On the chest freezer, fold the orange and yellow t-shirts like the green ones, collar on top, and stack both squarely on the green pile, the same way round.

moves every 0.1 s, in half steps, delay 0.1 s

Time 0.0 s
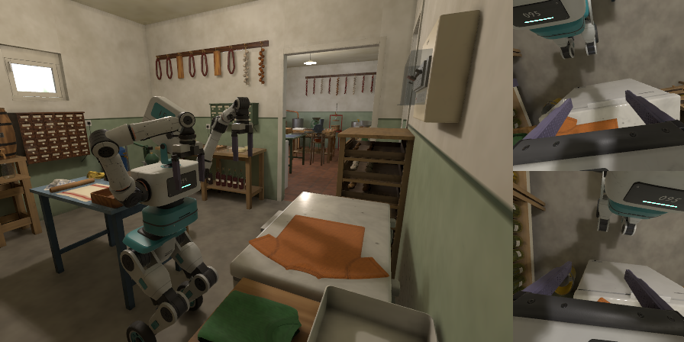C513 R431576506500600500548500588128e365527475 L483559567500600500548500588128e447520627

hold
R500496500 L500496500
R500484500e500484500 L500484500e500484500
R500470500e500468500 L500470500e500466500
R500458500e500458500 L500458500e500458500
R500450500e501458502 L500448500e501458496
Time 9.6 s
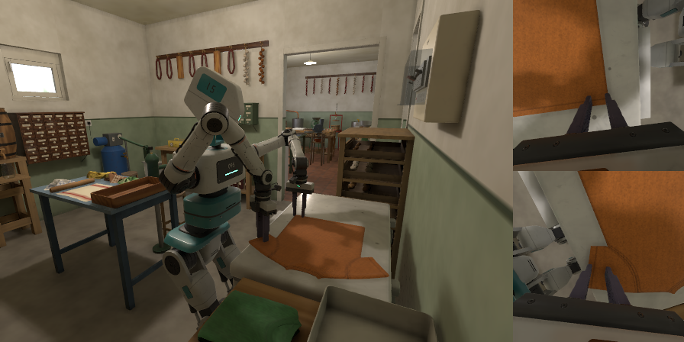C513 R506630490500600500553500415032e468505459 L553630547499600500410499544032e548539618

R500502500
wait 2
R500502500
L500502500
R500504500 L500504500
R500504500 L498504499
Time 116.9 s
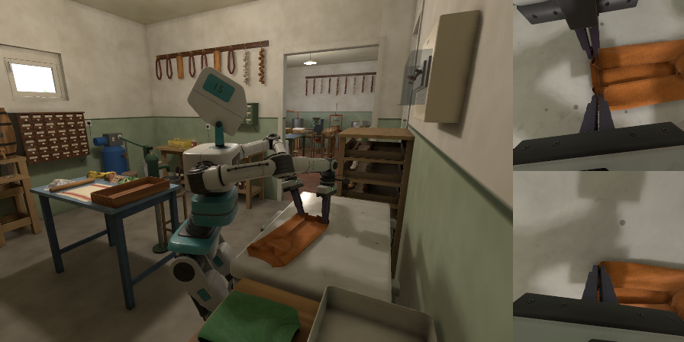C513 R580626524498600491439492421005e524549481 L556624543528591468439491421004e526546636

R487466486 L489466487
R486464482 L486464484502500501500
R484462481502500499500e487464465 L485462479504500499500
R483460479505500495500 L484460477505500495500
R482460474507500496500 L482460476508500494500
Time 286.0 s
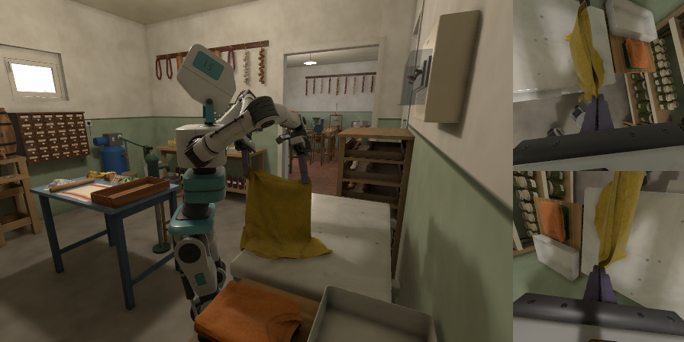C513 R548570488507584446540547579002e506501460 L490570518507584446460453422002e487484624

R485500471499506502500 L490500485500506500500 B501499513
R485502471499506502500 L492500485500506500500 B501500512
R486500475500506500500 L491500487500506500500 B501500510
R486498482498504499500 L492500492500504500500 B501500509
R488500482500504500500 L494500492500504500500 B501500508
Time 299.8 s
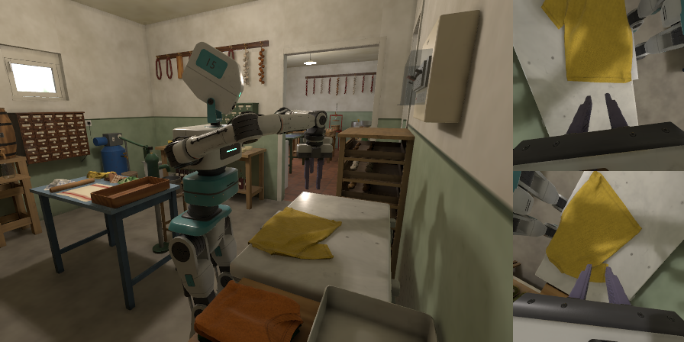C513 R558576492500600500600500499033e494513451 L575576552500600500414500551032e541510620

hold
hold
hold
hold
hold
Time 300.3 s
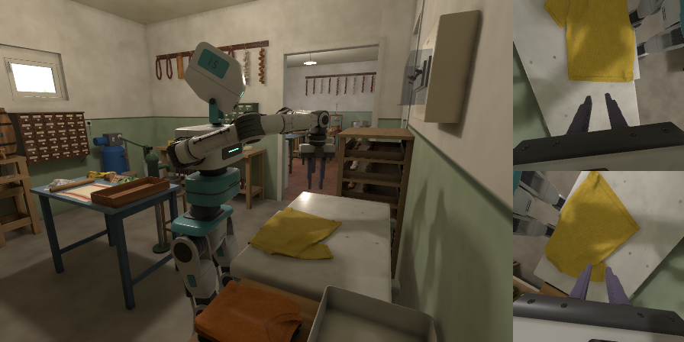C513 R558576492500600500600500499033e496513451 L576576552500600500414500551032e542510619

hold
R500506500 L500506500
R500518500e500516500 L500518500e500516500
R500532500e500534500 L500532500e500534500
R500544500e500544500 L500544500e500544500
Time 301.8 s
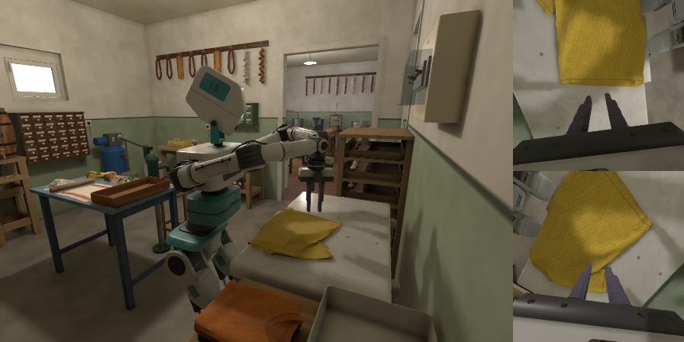C513 R558600492500600500600500499033e496536451 L576600552500600500414500551032e542533619

hold
hold
hold
R502502492 L504504493
R504504485 L510506486500502500500
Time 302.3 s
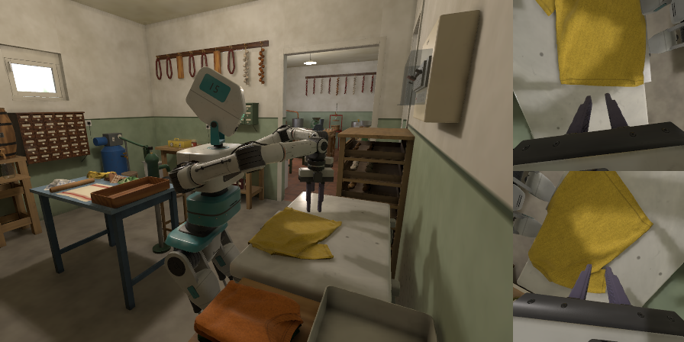C513 R558600492500600500600500499033e496537451 L576600552500600500414500551032e542534619

R510510472500498500500 L520512474
R513516460 L529518464500504500500
R516522450500498500500 L535526456500506500500
R517526445500496500500 L539530450500506500500
R517532445500496500500 L536536452501508498500
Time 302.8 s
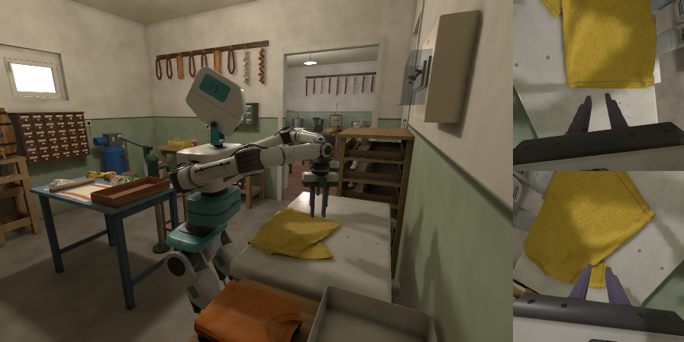C513 R562604482500600500600500501033e495540447 L583604543499600500416499554032e546537606

R516536450500496500500 L533538455499508498500
R512538458500496500500 L531538463498508499500
R512540466 L525538470498508499500
R510540472500496500500 L520540474501508498500
R506540477 L516538480501506498500
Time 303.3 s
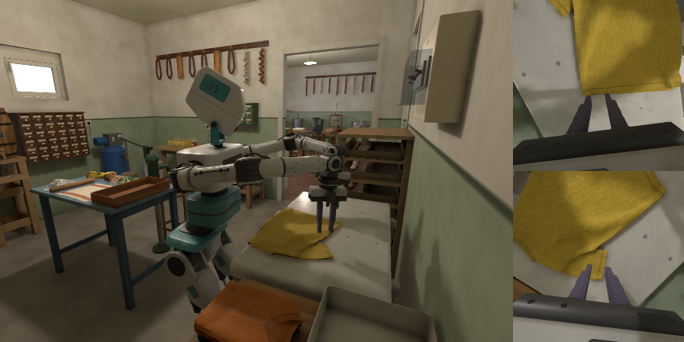C513 R565613470500600500600500504033e495546444 L591614533499600500420499560032e548543595

R505540481 L514536485501504498500
R504538487498498499497 L511536489498504499500
R505538491 L507536489
R504536495 L504534493
R501532496 L503532497
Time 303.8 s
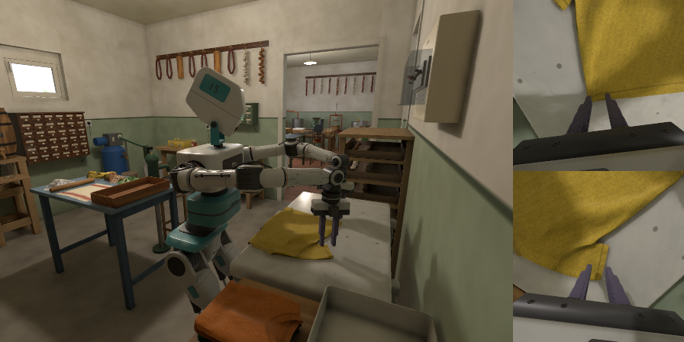C513 R567624466499600500600501506033e496552443 L594624529499600500423500563032e549550588

R501530498 L502528499
R501524498 L500522500
R500516500 L500516500
R500510500 L500510500
R500506500 L500506500
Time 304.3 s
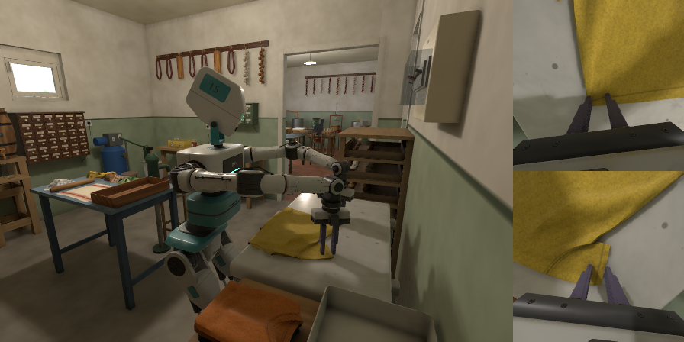C513 R567631465500600500600500506030e496555443 L594631528500600500422500563032e550553588

hold
hold
R498506499 L499506502
R496506499500500500496 L497504503502500501495
R496504499
R496504499500500500492 L497504503500500500490
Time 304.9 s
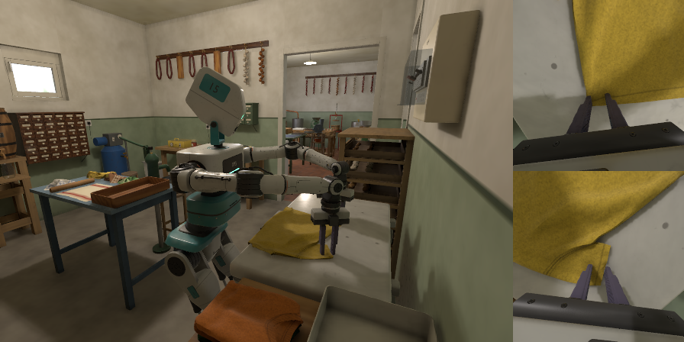C513 R567631465500600500600500506028e496555443 L594631528500600500422500563032e550553588

R496504501 L495504503
R496506501500500500497 L497506503500500500497
R496506499 L496506505
R496506499500500500497 L496506505500500500497
R494506498 L495506505
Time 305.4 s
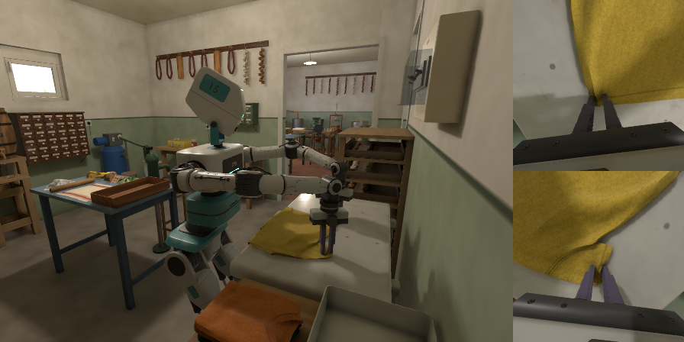C513 R566631465501600500600499506015e495555441 L593631529501600500423501563017e550553590

R494506498499500502497 L495506503501500502496
R492506498 L495504505
R492506500 L494504507e500494506
L495506505e498492508
R496506499
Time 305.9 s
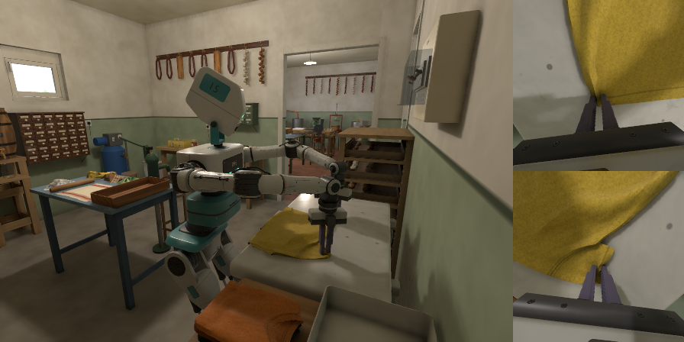C513 R564631465500600500600500506012e494555440 L592631530500600500423500563013e550552591

hold
R498506499502500501494 L498504501500500500494
R498504499500500500494 L498504501500500500494
R498506499500500500494 L499506502500500500494
L499506502500500500494
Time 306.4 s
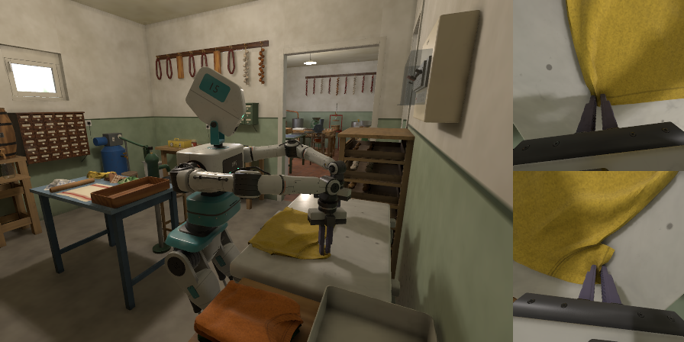C513 R564631465500600500600500506012e494555440 L592631530500600500423500563005e550551591

hold
hold
L500504500501500502500
L500504500501500502490
hold
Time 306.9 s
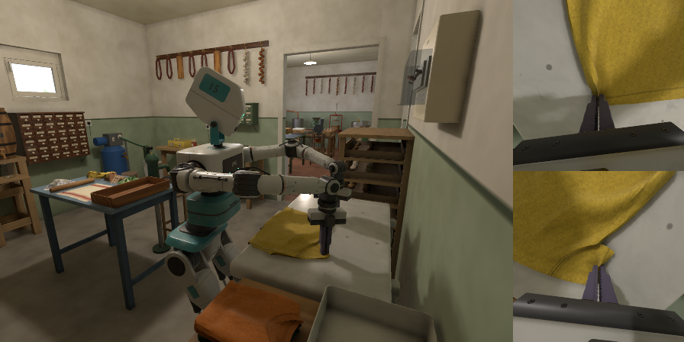C513 R564631465500600500600500506004e494555440 L592631530500600500422500563004e550551591

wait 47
R498502499 L499504502500500500500
R498498501498504499500 L499502502499500498500
R497490503497508497500 L499498502497500497500
R495480505495512495500 L497494503495500495500
R490470506494518492500 L497490503496500493500
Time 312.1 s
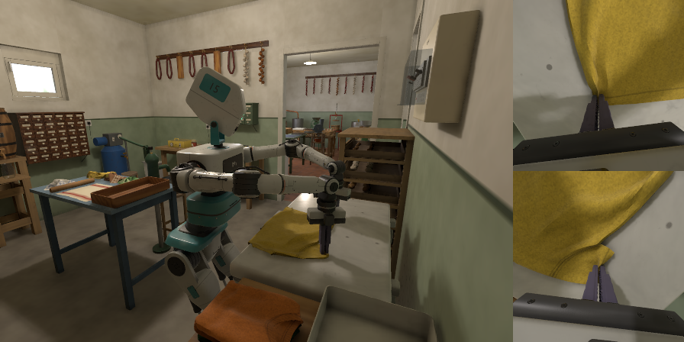C513 R563630465501600499600499503004e493554439 L592631530501600499422502563004e550551593

R487464511492522492500e486462492 L497486503494500492500
R484460514492524490500 L495484505492500492500
R479458517492528490500 L494482507491500489500
R474460520491528489500 L492484506491500489500
R473462524491528489500 L492484506491500489500
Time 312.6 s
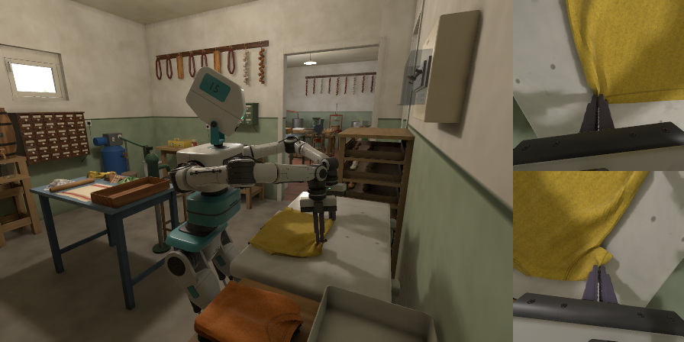C513 R559619469510599490597488479004e488542436 L590627532511599491423514562004e549546604

R470466525491530489500 L491486510491500489500
R467470528491530489500 L489486509491500489500
R465474530491528489500 L487490509491500489500
R463478529491528489500 L487492509491500489500
R462486531491530489500 L489494509491500489500
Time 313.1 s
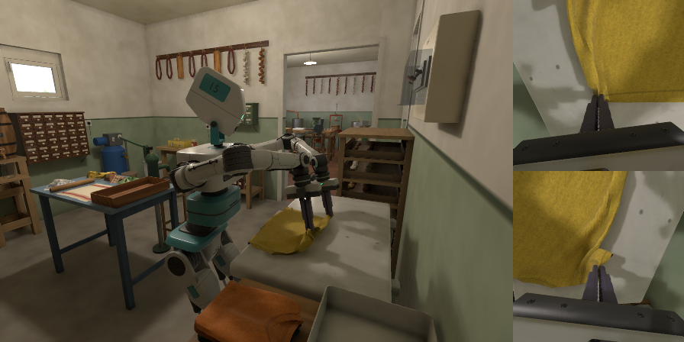C513 R551611476516596478587475458004e487535439 L588624534521596483425527561003e547544614

R462490531491530489500 L489496509491500489500
R462496531491528489500 L489496509491500489500
R460500531491528489500e512476541 L487498509491500489500
R462506531491530489500 L487502509491500489500
R463510529491530489500 L489504511491500487500e487500532
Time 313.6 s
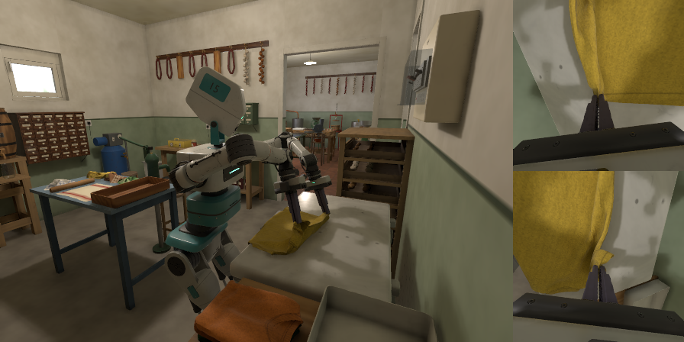C513 R540609484519591464569461439004e489528447 L584622536531592475429540558003e544544624

R463516527491528489500 L489504509491500487500
R465520528491528489500 L490506508491500489500
R468524526491530489500 L490510508491500489500
R472528526491530487500 L492510508491500489500
R473532522491528487500 L492510506491500489500
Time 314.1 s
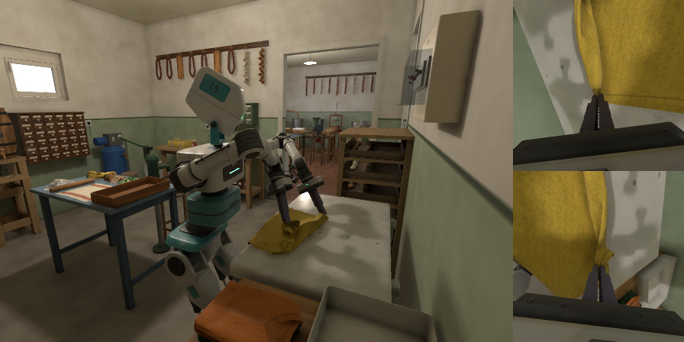C513 R530614492517585450545448427004e495526461 L581624539541585467434553553003e540546632

R476534518491528489500 L492512506491500489500
R481532516492526490500 L495512505491500489500
R486530513492522490500 L497510503492500490500
R490526508494518492500 L495508503494500492500
R494520507495514495500 L497506503495500495500
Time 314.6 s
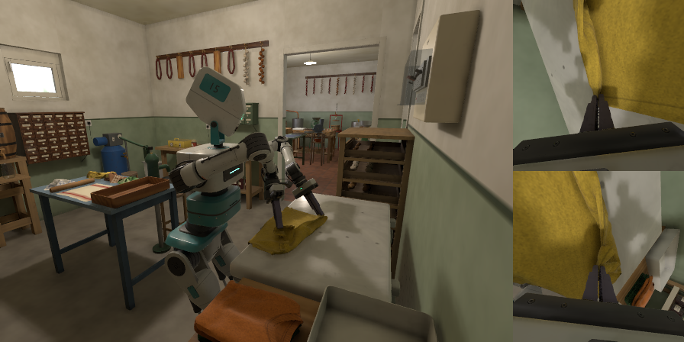C513 R524623497511578439518438424004e502532476 L579627540550577460440564548003e538552639

R495512503497510497500 L499504502
R498508501499506498500 L500504500499500498500
hold
hold
hold
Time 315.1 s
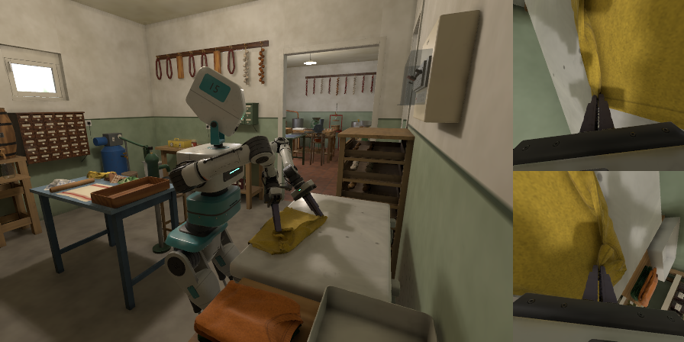C513 R523626498509577436511436424004e503534479 L579628541552575458442567547003e538554640

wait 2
R498500501
R495500503
R492500506 L499500502
R490500508
R488502507 L499500504
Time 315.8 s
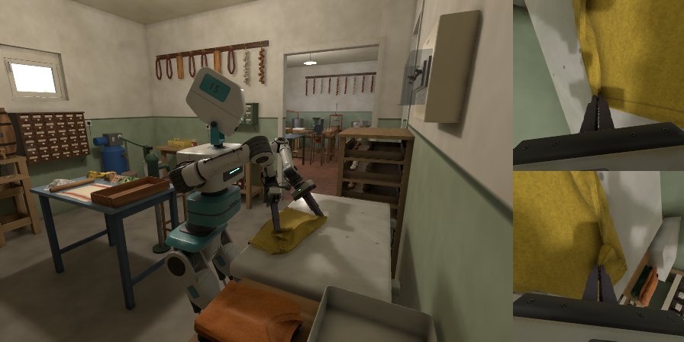C513 R522626499509577436511436424004e503534479 L579628541552575458442567547003e537554640

R488502507
R489502509 L498500501
R490502508 L498500501
R490500506 L499500502
R493500504
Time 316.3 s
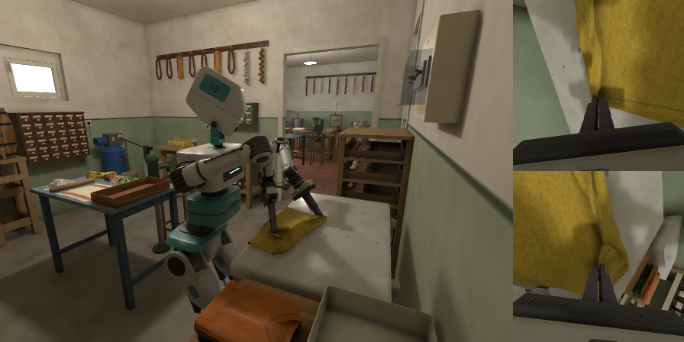C513 R519626501509577436511436424004e503534481 L579628542552575458442567547003e537554641

hold
hold
hold
R502496494500500500515 L505494497500500500516
R503490490500500500522 L508490494500500500523
R501490490 L508490494
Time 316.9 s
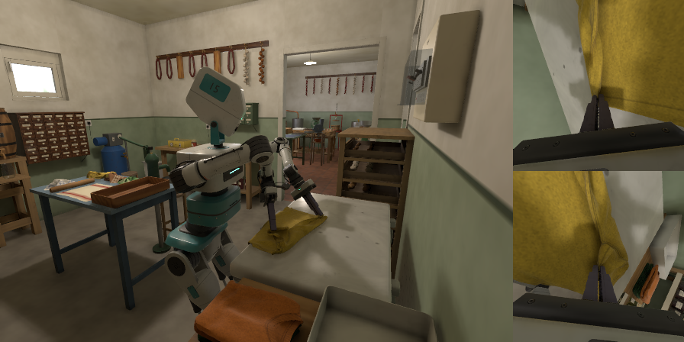C513 R518625500509577436511436424004e503533480 L579627541552575458442566547010e537553640

R500494492500500500530 L505494495500500500524
R502496494 L505494495
R502496494 L505494497
R501496498 L500496500
R499498504 L495498503
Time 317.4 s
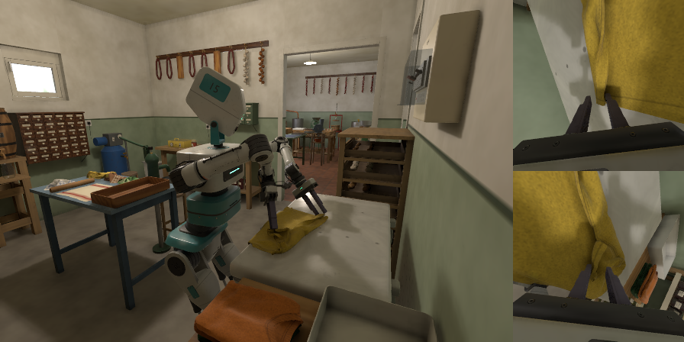C513 R519624498509577436511436424034e502532479 L581625540552575458442566547034e538552640

R499500512 L490500508
R498502516 L486500513e490496512
R497500520 L481500517
R496498522 L476498518
R497496526 L473496522
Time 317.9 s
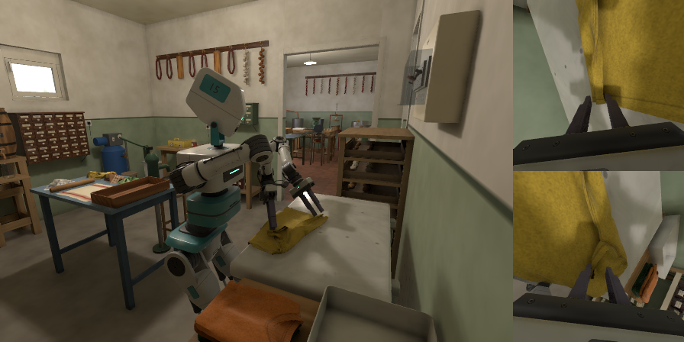C513 R518624503509577436511436424034e502533482 L576625544552575458442567547034e535552644

R496496528e505508518 L473494522
R495492526502498501500e506510508 L476492520
R496490522505494504500e501500498 L478490519
R499486518512486508500 L479486515505500505500
R500484515518480509500 L482482512509500513500
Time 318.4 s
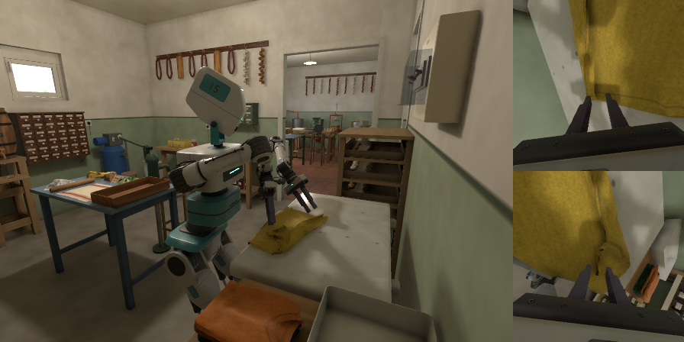C513 R517621510510580441518440422034e503534483 L569622549551576459441565548034e530552649

R500482508520478510500 L488480507514500516500
R501480504518478511497 L491480504516500519497
R502476499518480511500 L492478500516500519500
R504476495520480512500 L495478496516500519500
R505478489520478512500 L498478493516500519500
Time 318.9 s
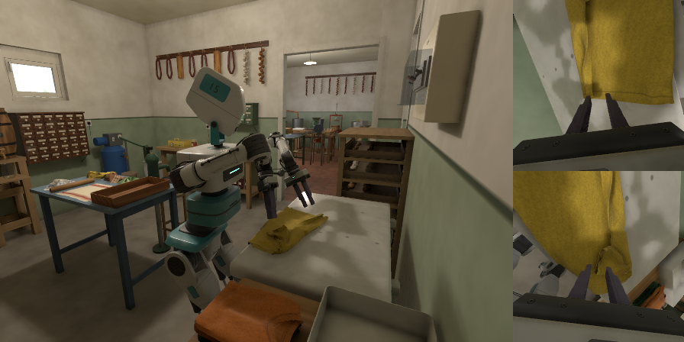C513 R517616511512590457537456418033e500531471 L567617550539587469433550555033e532546646

R506478485518476509500 L501478490515500521500
R508478477518478509500 L502480486515500521500e520464450
R510480472518478511500 L503482480516500519500
R513484466518478511500 L504486476516500519500
R515488461518480511500 L504492472516500519500
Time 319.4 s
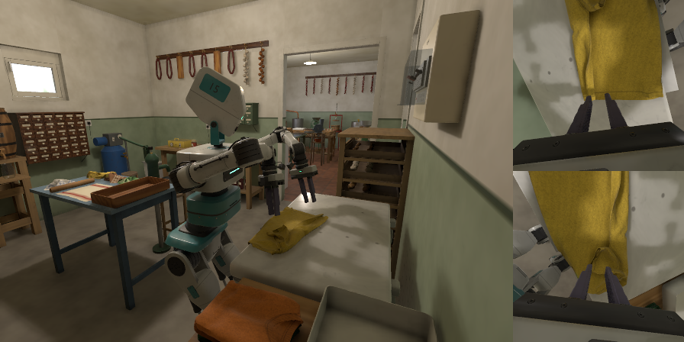C513 R520609504509597479560478423031e492533447 L567611546519597484425525561031e539535629

R517492455518480511500 L507496469514500516500
R520498451518480511500 L507500467514500516500
R519504453514482508500 L505506466512500516500
R518506457512484508500 L505508466509500513500
R514506464509488507500 L506510472508500508500
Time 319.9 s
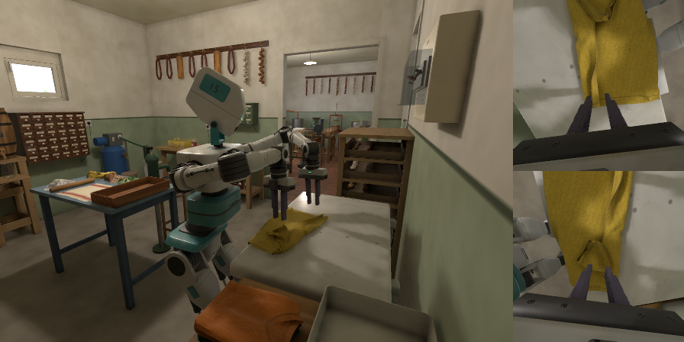C513 R524609492503600494573494432031e484540433 L569611537505600496423506563031e544534613

R512508470507492504500 L504510478507500506500
R510508480506494502500 L502508486503500505500
R506504487 L500506492501500502500
R502502494500498500500 L501504496
L501500498
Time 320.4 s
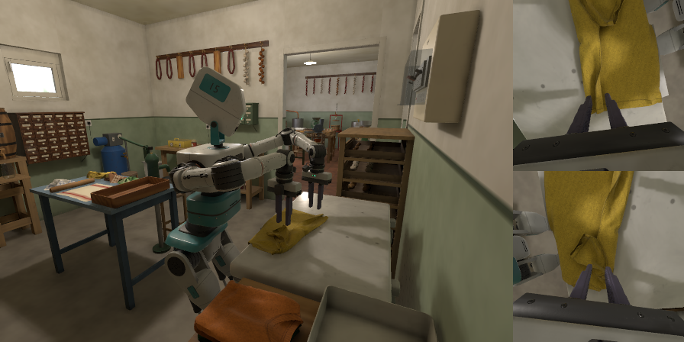C513 R527610486500600500578500437031e480544428 L569613533500600500423500563031e546536604

hold
hold
L506502502500500500494
L512504501500500500489
R502504501 L522508502
R502506499 L529510502500500500488
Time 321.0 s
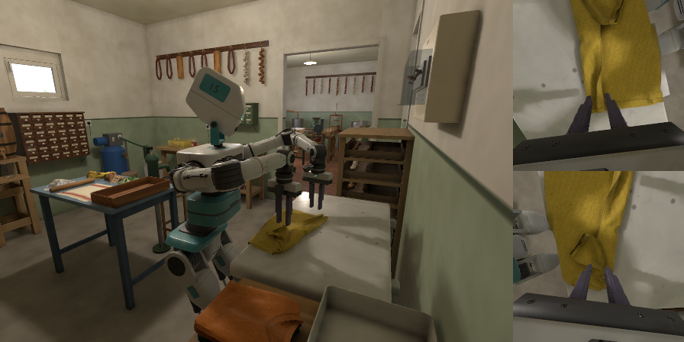C513 R527611486500600500578500437031e480544428 L571614533500600500423500563020e546537603

R502508499 L531514500
R504510499 L531518500
R505512497 L529522502
R505512497 L524526503
R505512497 L518530501
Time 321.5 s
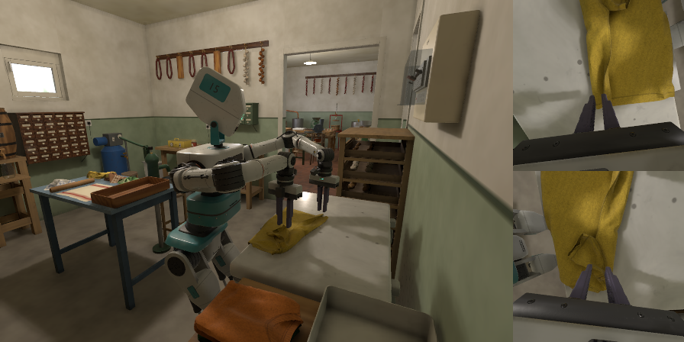C513 R528613486500600500578500437031e480545428 L579618533499600500423500563015e547540601

R504512499 L515532500501500498497
R504512499 L510532501
R505512497 L506528500
R505512497 L504522501
R503512497 L502514501500500500504
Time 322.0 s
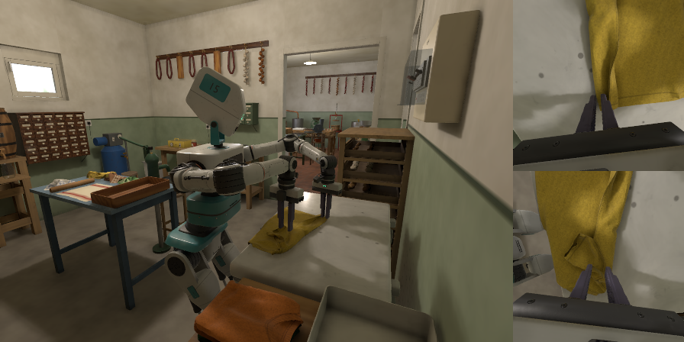C513 R530617485500600500578500437031e481548428 L582627533500600500423500563012e549546599

R503514497 L498508501
R505514497 L495502503500500500508e497490503
R504512499 L492500506e498490508
R504510499500500500500 L489500509500500500506
R505512497 L487502511
